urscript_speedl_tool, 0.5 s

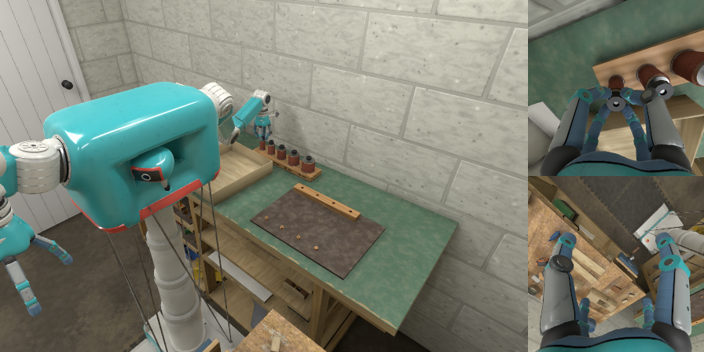R -408 446 336, -5 100 -7, 68 9 73, 126, tips 0 -73 123, 72 0 123, 0 72 123, -72 0 123. L -15 799 1487, 1 100 1, 97 0 -26, 23, tips 0 17 124, 17 0 124, 0 -19 123, -20 0 124. Base. Camera 901, -1 58 82, 100 1 0

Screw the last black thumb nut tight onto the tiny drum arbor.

speedl(in_tool([0.000, 0.000, 0.000, 0.00, 0.00, 0.00]), a=5) # right
rq_move(0) # right
set_thumb([0.000, 0.000, 0.000]) # right
set_index([0.000, 0.000, 0.000]) # right
set_middle([0.000, 0.000, 0.000]) # right
set_ring([0.000, 0.000, 0.000]) # right
speedl(in_tool([0.000, 0.000, 0.002, 0.00, 0.00, 0.00]), a=5) # left
rq_move(246) # left
set_thumb([0.000, -0.035, -0.020]) # left
set_index([-0.046, 0.000, -0.032]) # left
set_middle([0.000, 0.045, -0.030]) # left
set_ring([0.055, 0.000, -0.030]) # left
set_base([0.000, 0.000, 0.000])
